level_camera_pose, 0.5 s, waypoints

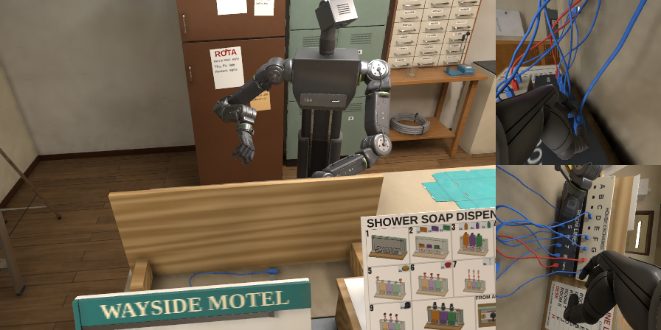R -64 772 1220, -57 68 -46, 63 0 -78, 16, tips 14 20 91, 14 60 91, 5 37 63, -9 34 56, -18 33 49. L 158 949 1021, 2 69 -73, 100 -1 2, 5, tips 14 -26 90, 15 -49 92, 6 -38 52, -9 -37 46, -18 -35 42. Base. Camera 1019, -2 54 84, 100 4 0
R484693555443568454563500422016t500500500i500500500m500500500r500500500l500500500 L540737505502569427600499502005t500500500i500500500m500500500r500500500l500500500 B500500500

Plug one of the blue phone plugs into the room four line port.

Rt500499500i501500500l501500499 L540737503502569427600499502000t501490495i502510494m500500501r501501501
